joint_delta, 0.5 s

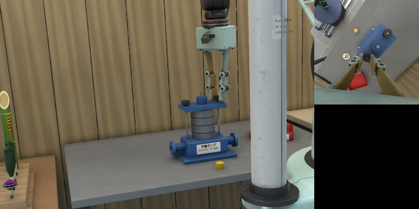R joints 4 43 94 0 43 55, 860 -61 228, 0 0 -100, 85 52 0, 28. Torso joints 164. Camera -583 512 536, 95 -23 -21, -24 -97 -6

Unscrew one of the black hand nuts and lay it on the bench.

R500500500500500024490
